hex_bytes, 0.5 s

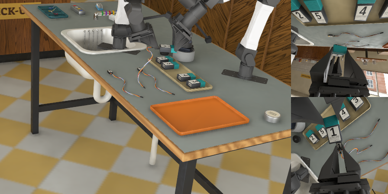R 111 648 1883, 40 91 8, 4 7 -100, 15. L 194 654 1896, -62 78 -9, 14 0 -99, 38. Camera 783, 4 43 90, 99 -10 0

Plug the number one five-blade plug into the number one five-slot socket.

7F68037FB7FA8027F2668800800800800800800A08
